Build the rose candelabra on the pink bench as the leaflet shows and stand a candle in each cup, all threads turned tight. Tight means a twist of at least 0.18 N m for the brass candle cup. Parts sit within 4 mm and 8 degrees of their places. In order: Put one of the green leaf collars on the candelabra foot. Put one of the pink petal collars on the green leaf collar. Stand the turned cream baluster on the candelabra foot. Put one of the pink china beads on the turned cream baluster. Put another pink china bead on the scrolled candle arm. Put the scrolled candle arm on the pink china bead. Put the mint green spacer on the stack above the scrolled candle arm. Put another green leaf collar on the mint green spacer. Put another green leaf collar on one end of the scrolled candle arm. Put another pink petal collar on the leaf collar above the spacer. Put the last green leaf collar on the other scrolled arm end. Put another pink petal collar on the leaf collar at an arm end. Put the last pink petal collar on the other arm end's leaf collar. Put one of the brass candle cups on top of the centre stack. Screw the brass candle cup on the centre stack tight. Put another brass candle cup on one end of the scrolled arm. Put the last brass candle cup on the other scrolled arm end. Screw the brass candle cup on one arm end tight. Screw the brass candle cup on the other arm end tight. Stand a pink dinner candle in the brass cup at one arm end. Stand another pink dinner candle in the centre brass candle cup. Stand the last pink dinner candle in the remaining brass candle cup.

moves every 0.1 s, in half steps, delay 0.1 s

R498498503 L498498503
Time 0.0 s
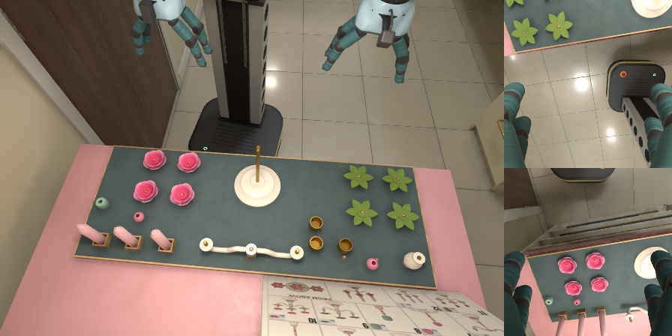C562 R460603374500600500597500475112t519434631i519566631m481566631r481434631e410529429 L552601361500600500403500525112t519566631i519434631m481434631r481566631e594564422

B502503502
B508512506
L502500501 B515525512
B522537518
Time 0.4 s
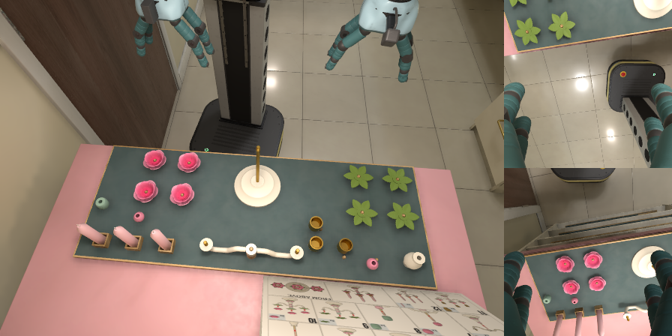C562 R464603371501600500597499477112t519434631i519566631m481566631r481434631e414529423 L556600359501600500403501523112t519566631i519434631m481434631r481566631e599563420

B527546523
R509502497 B531553525
B532555526
B531554526
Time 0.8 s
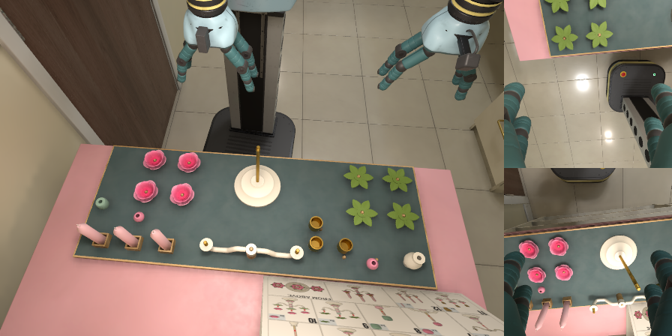C562 R494603350500600500599500485112t519434631i519566631m481566631r481434631e436529403 L587601345500600501401500515112t519566631i519434631m481434631r481566631e620564412

B529550525
B525542521
B519532516
B511520510
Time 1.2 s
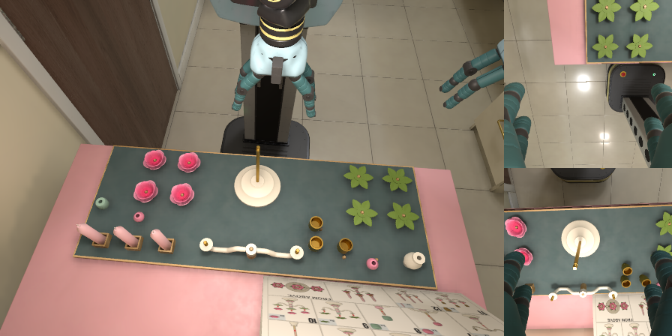C562 R514603339499600500599501490112t519434631i519566631m481566631r481434631e454529386 L607602339500600501401499510112t519566631i519434631m481434631r481566631e638564406

hold
hold
hold
hold
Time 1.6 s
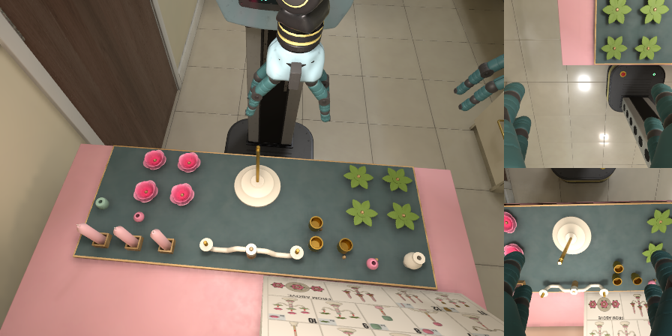C562 R515603339500600500600500490112t519434631i519566631m481566631r481434631e456529384 L607600339500600500400500510112t519566631i519434631m481434631r481566631e640564406

hold
hold
hold
hold
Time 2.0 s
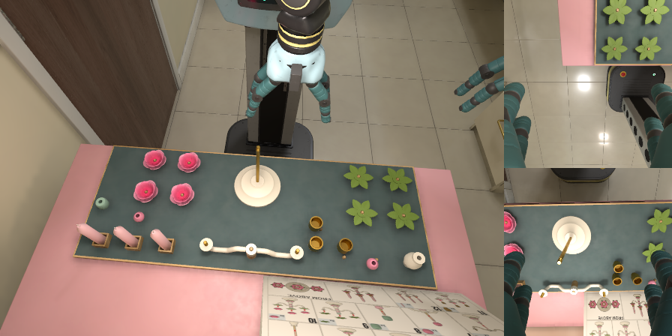C562 R516603338500600500600500491112t519434631i519566631m481566631r481434631e457529384 L609601338500600500400500510112t519566631i519434631m481434631r481566631e640564406

hold
hold
hold
hold
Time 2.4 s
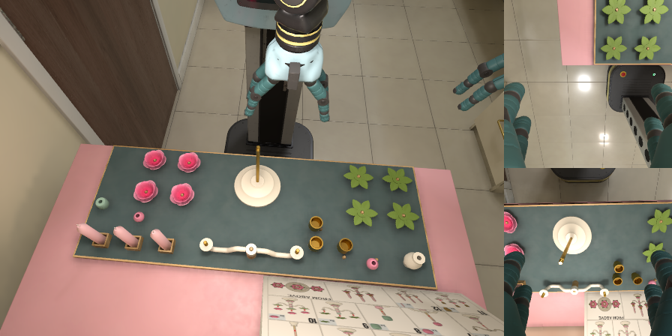C562 R515603338500600500600500490112t519434631i519566631m481566631r481434631e457529384 L608601339500600500400500510112t519566631i519434631m481434631r481566631e640564406

L498500503500502500500
L493508503501508506500e502504501
L489522502501520513500e503512502
L482540502501534523500e505520506
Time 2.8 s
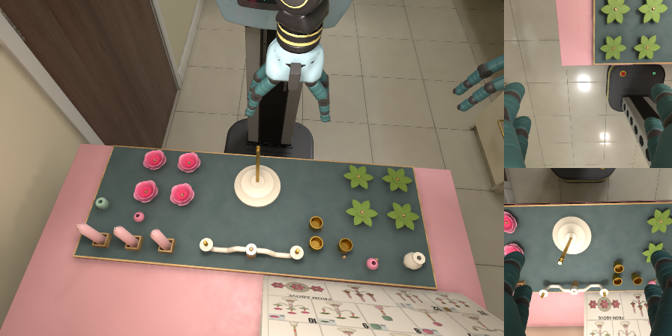C562 R515603338500600500600500490112t519434631i519566631m481566631r481434631e457529384 L608603339497600501401497514112t519566631i519434631m481434631r481566631e641564406

L471556500499550533500e507526507
L461570497495564543500e508536506
L446578497489574551500e509546504
L431584494481580557500e508554498
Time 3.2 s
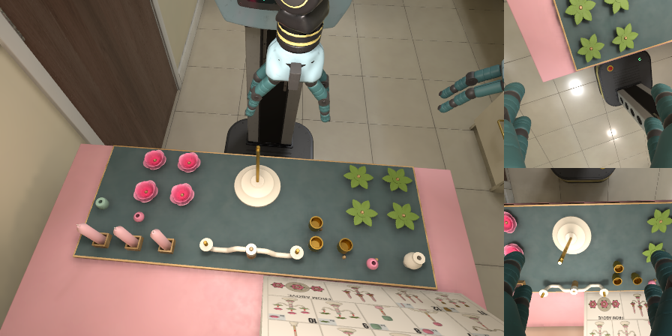C562 R516603338500600500600500491112t519434631i519566631m481566631r481434631e457529384 L602613338476597504414477545112t519566631i519434631m481434631r481566631e642570407

L417584494472582563500e508556496
L406582492463582564500e503556488
L401578493455580562500
L398570493451572558500
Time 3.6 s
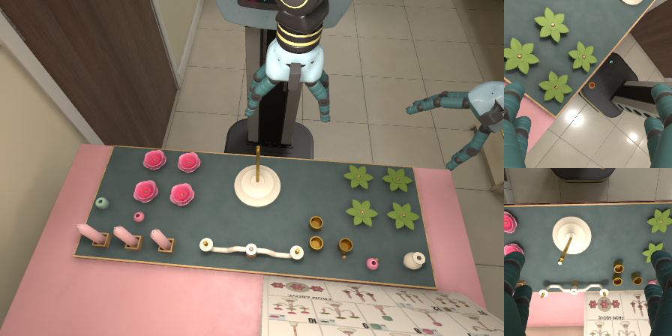C562 R516603338500600500600500491112t519434631i519566631m481566631r481434631e457529384 L584629337442581507463466586112t519566631i519434631m481434631r481566631e643579405

Re499502497 L401564496448564552500e495540475
L410556497450554545500e494532474
L421546499451546537500e493522471
L432540500456536528500e493520476
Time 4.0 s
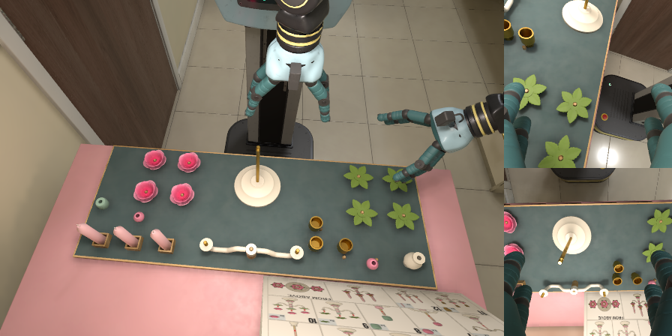C562 R516603338500600500600500491112t519434631i519566631m481566631r481434631e457529384 L571637336427568508496484599112t519566631i519434631m481434631r481566631e641586401

L450530502468526519500e495514482
L469520503479516513500
L483510503488508507500
hold
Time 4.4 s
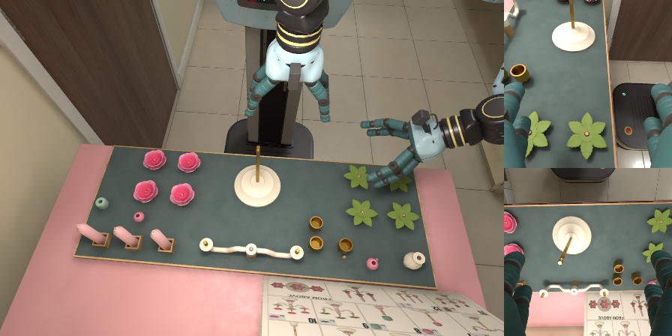C562 R516603338500600500600500490112t519434631i519566631m481566631r481434631e457529384 L564641336421561507509500600112t519566631i519434631m481434631r481566631e641588398

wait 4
L498498503
L497496505
hold
hold
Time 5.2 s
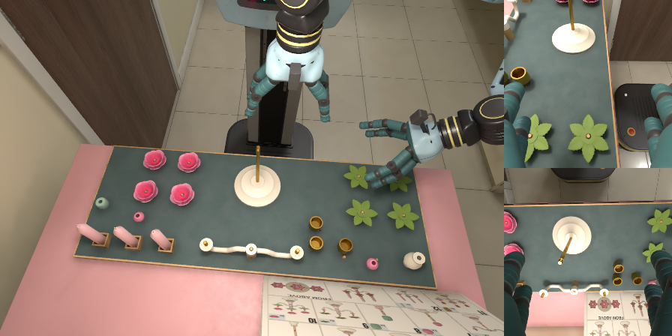C562 R516603338500600500600500490112t519434631i519566631m481566631r481434631e457529384 L564641336421561507509500600112t519566631i519434631m481434631r481566631e641587399

hold
hold
R498498503500498500500
R497500505501490498500
R494500505503476499500
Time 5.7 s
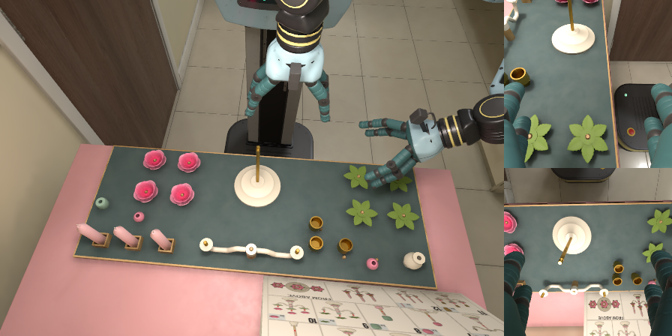C562 R516603338500600500600500492112t519434631i519566631m481566631r481434631e457529384 L564641336421561507509500600112t519566631i519434631m481434631r481566631e641587399

R492502509504460498500
R489502509505444496500
R486504510506428495500
R482504509506414495500e460534470
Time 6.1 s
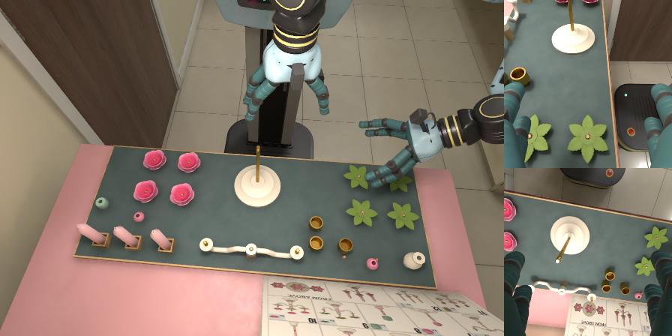C562 R514604339501600503598498520112t519434631i519566631m481566631r481434631e453531382 L564641336421561507509500600112t519566631i519434631m481434631r481566631e641587399

R477504509506400492500e452542467
R472502505505390489500e446548466
R464502500502380487500e442554468
R457502495500374486500e438560470
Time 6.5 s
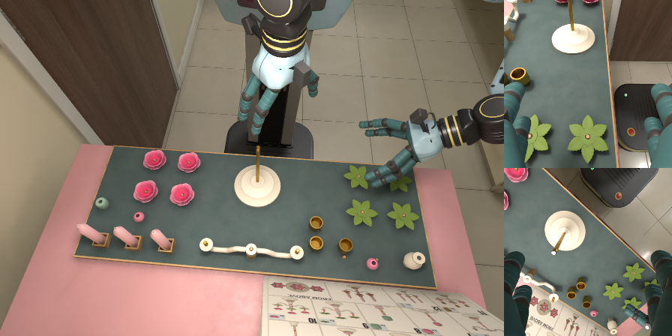C562 R509604340504600508561492579112t519434631i519566631m481566631r481434631e444539376 L564641336421561507508500600112t519566631i519434631m481434631r481566631e641587399

R449504489497370483500e435566475
R441506484494366484500e434570479
R433508478491366484500e432574485
R425510475487368487500e434576491
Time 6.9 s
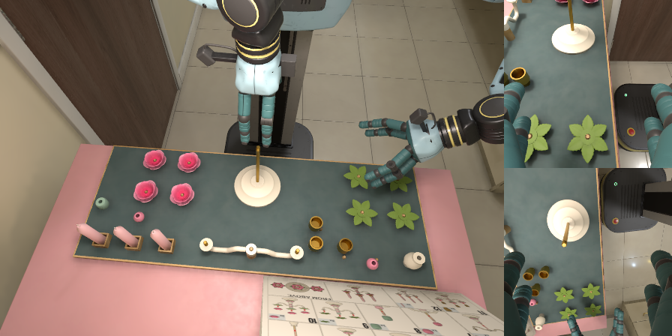C562 R501605337507599509497491600112t519434631i519566631m481566631r481434631e432550373 L564641336421561507508500600112t519566631i519434631m481434631r481566631e641587399

R417512472486372488500e433576498
R410516472485378490500e435574506
R404518473485384494500e438570513
R400520476485392497500e442568518
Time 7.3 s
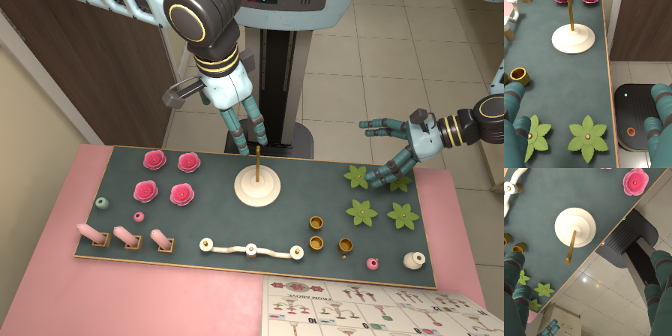C562 R485608331508600505426502568112t519434631i519566631m481566631r481434631e421562374 L564641336421561507508500600112t519566631i519434631m481434631r481566631e641587399

R400520480487400501500e447564522
R402520484488410504500e453558523
R407520487489420505500e459548525
R416518491493430507500e468540522
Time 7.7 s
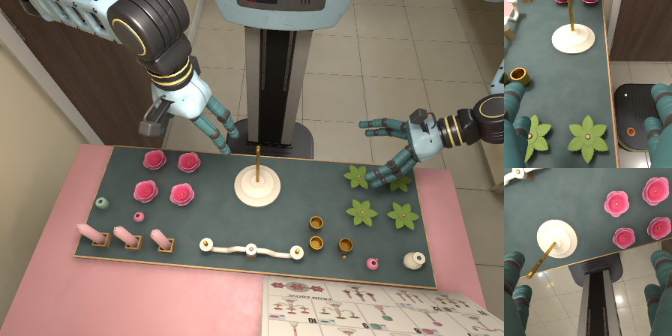C562 R469611328505600502403505522112t519434631i519566631m481566631r481434631e412572378 L564641336421561507508500600112t519566631i519434631m481434631r481566631e641587399

R426516495494442508500e475534519
R438512499494452508500e478528519
R451510501495464507500e482522516
R466506501497476505500
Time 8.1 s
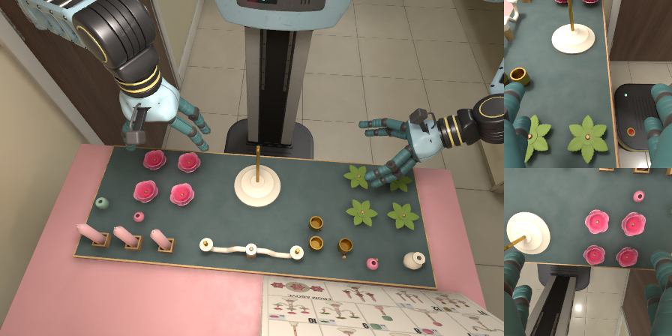C562 R460613328501600500400501497112t519434631i519566631m481566631r481434631e408577382 L564641336421561507509500600112t519566631i519434631m481434631r481566631e641587399

R482504502
hold
R498500503502498501500
hold
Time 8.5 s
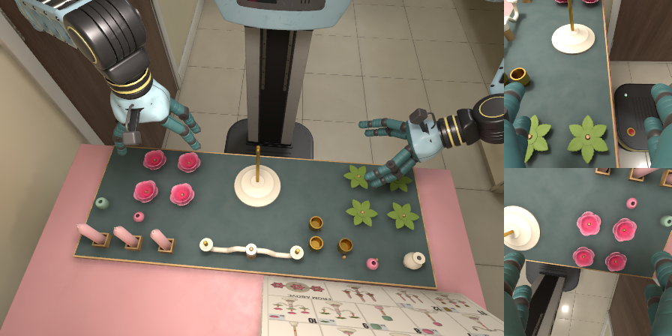C562 R457614328500600500400500491112t519434631i519566631m481566631r481434631e407578382 L564641336421561507509500600112t519566631i519434631m481434631r481566631e641587399

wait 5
R499498504
hold
hold
hold
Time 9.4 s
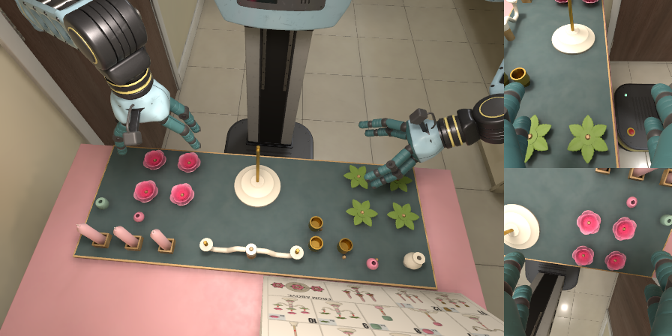C562 R457614328500600500400500491112t519434631i519566631m481566631r481434631e407578382 L564641336421561507509500600112t519566631i519434631m481434631r481566631e641587399

L499502502t500499500i500501500m500501500r500499500
L499516502t500488500i500512500m500512500r500488500
L499536502
L499558502t500489500i500511500m500511500r500489500
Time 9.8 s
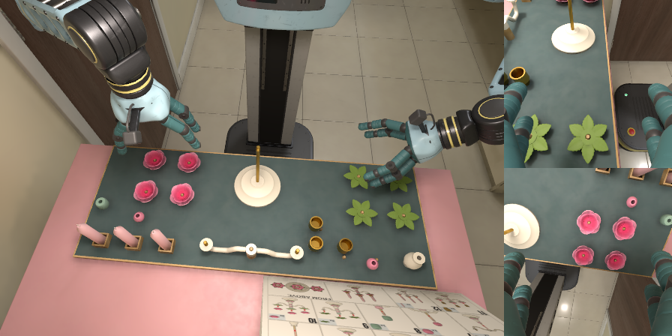C562 R457614328500600500400500491112t519434631i519566631m481566631r481434631e407578382 L564643336421561507509500600099t519557632i519442632m481442632r481558632e641588398

L499570502t500489500i500511500m500511500r500489500
L499566502t500489500i500511500m500511500r500489500
L499552502t500489500i500511500m500511500r500489500
L501530503t500500499i500501500m500501500r500499500
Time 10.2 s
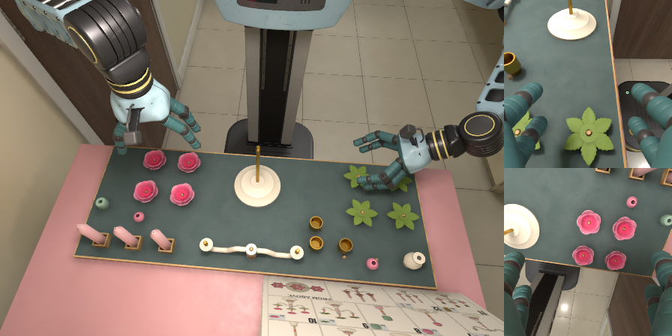C562 R457614328500600500400500491112t519434631i519566631m481566631r481434631e407578382 L564654336421561507509500600075t519544631i519454631m481454631r481546631e639592396

Lt500496500i500507500m500507500r500493500
Li500504500m500504500r500496500
L498500503i500504499m500504499r500496499
Li500501500m500501500r500499500
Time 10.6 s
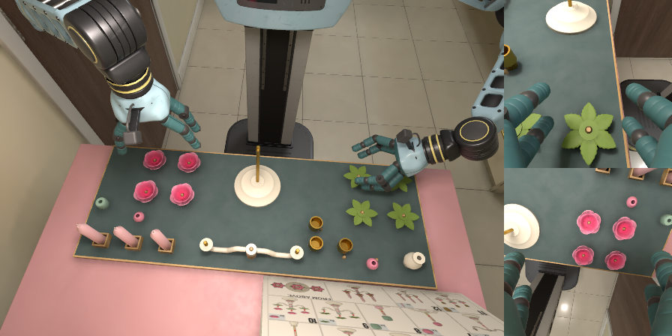C562 R457614328500600500400500491112t519434631i519566631m481566631r481434631e407578382 L564656336421561507509500600066t519541631i519459631m481459631r481541631e639592396

Lt500495500i500507500m500507500r500493500
L499506502t500498500i500504500m500504500r500496500
L501520503t500494499i500509499m500509499r500491499
L499532504t500502500i500498500m500498500r500502500
L499538504
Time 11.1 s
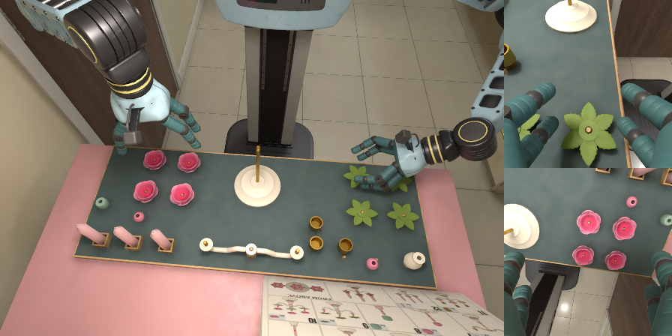C562 R457614328500600500400500491112t519434631i519566631m481566631r481434631e407578382 L564658336421561507509500600056t519537631i519465631m481465631r481535631e639593395

L501534503
L499528502r500503500
L499520502
hold
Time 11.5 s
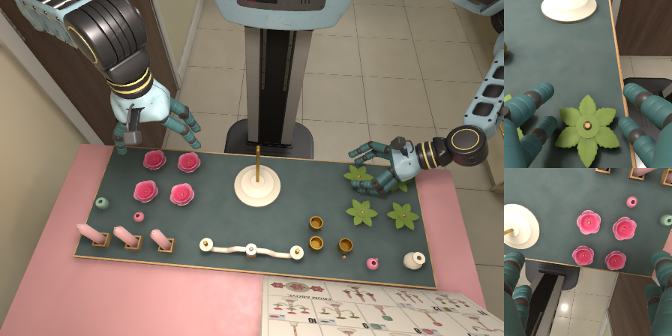C562 R457614328500600500400500491112t519434631i519566631m481566631r481434631e407578382 L564663336421561507509500600063t519540631i519461631m481461631r481539631e638596394

hold
hold
Lt500489500i500512500m500512500r500488500
hold
